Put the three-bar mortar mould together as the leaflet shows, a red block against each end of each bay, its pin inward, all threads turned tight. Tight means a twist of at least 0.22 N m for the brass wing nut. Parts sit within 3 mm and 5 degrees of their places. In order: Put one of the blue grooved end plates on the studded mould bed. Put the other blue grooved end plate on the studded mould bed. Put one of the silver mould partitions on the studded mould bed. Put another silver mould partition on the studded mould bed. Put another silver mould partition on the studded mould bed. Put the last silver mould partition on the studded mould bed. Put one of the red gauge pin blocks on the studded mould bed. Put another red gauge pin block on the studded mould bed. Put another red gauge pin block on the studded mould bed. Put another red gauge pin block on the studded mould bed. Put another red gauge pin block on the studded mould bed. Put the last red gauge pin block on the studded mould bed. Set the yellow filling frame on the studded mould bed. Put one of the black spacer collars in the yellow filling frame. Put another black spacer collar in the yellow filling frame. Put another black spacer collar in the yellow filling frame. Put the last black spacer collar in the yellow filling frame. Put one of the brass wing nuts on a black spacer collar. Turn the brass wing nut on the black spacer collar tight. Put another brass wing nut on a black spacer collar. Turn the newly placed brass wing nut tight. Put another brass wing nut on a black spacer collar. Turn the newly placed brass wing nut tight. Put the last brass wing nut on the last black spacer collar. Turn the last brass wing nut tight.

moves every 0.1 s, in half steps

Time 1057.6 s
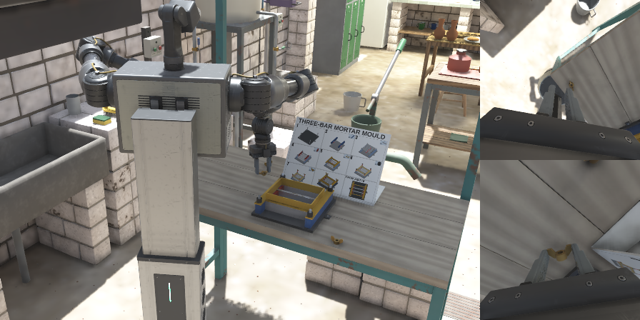C526 R527756750502600496593500536045e562647726 L407717740500600500598500521019e353621749

R480496516535502513500
R478496517535502513500
R478496517535502515500
R480498516535504515500
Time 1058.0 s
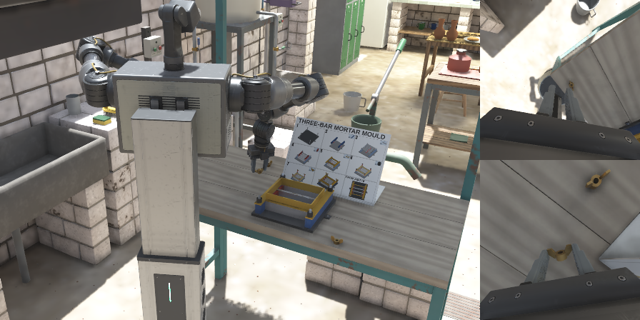C526 R523755754492597521594500535045e572649719 L407717740500600500598500521019e353621749

R480498516535504513500e534520466
R478498519535502513500
R478498517535502513500
R480498516535502513500
